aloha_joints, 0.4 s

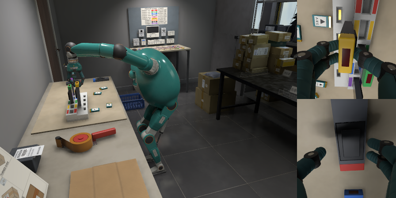R joints 104 62 -66 49 -91 95 -79, 651 -383 70, 1 1 -100, 1 -100 -1, 66, tips 0 -42 145, 12 41 147, -12 41 147. L joints 140 68 -105 72 -63 92 28, 588 290 207, 0 0 -100, 100 0 0, 14, tips 0 16 145, 12 -16 146, -12 -16 146. Torso joints 398. Base. Camera 489 1697 637, -24 -89 -38, -96 28 -3
[2.435, 1.194, -1.837, 1.254, -1.096, 1.614, 0.489, 0.11, 0.000, 0.016, 0.145, 0.012, -0.016, 0.146, -0.012, -0.016, 0.146, 1.812, 1.075, -1.148, 0.857, -1.587, 1.658, -1.387, 0.52, 0.000, -0.042, 0.145, 0.012, 0.041, 0.147, -0.012, 0.041, 0.147, 0.398, 0.000, 0.000, 0.000]

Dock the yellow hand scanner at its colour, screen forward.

[2.436, 1.194, -1.837, 1.254, -1.096, 1.615, 0.489, 0.00, 0.000, -0.014, 0.128, 0.012, 0.009, 0.135, -0.012, 0.007, 0.136, 1.813, 1.072, -1.153, 0.850, -1.595, 1.652, -1.410, 0.53, 0.000, -0.042, 0.145, 0.012, 0.041, 0.147, -0.012, 0.041, 0.147, 0.398, 0.000, 0.000, 0.000]
